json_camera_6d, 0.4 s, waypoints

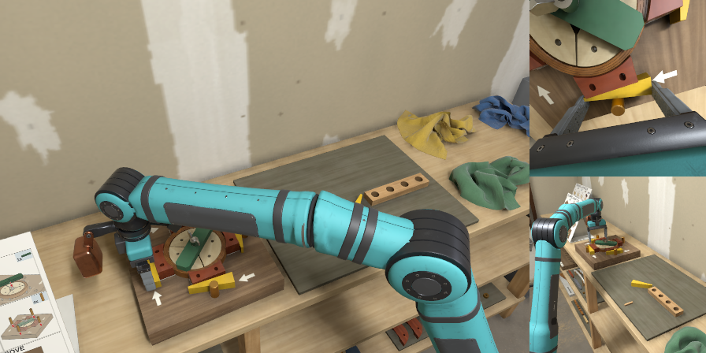R -265 202 955, 1 75 67, 32 63 -71, 99. Camera 1710, -1 -75 -67
{"arm": {"position": [-0.265, 0.202, 0.955], "rotation": [0.948, -0.219, 0.231, 0.318, 0.629, -0.709], "gripper": 0.099}}

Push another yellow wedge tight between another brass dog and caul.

{"arm": {"position": [-0.266, 0.199, 0.959], "rotation": [0.949, -0.218, 0.227, 0.314, 0.631, -0.709], "gripper": 0.089}}
